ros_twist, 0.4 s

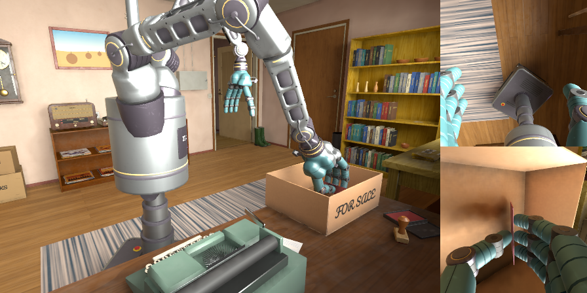R 829 -97 73, 49 43 -76, 57 50 65, 1, tips 0 -18 232, 37 11 235, 0 11 235, -37 12 234. L 423 427 332, 0 0 -100, 58 -82 0, 202, tips 0 120 232, 37 -117 234, 0 -117 234, -37 -117 234. Camera 480 -1142 495, -11 96 -24, 99 11 -2

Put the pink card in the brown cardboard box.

right_twist: {linear: {x: 0.000, y: 0.000, z: 0.000}, angular: {x: 0.00, y: 0.00, z: 0.00}}
right_gripper: {position: 0.028}
right_thumb: {thumb_x: 0.000, thumb_y: -0.034, thumb_z: 0.000}
right_index: {index_x: 0.000, index_y: 0.042, index_z: 0.000}
right_middle: {middle_x: 0.000, middle_y: 0.040, middle_z: 0.000}
right_ring: {ring_x: 0.000, ring_y: 0.037, ring_z: 0.003}
left_twist: {linear: {x: 0.000, y: 0.000, z: 0.000}, angular: {x: 0.00, y: 0.00, z: 0.00}}
left_gripper: {position: 0.202}
left_thumb: {thumb_x: 0.000, thumb_y: 0.000, thumb_z: 0.000}
left_index: {index_x: 0.000, index_y: 0.000, index_z: 0.000}
left_middle: {middle_x: 0.000, middle_y: 0.000, middle_z: 0.000}
left_ring: {ring_x: 0.000, ring_y: 0.000, ring_z: 0.000}
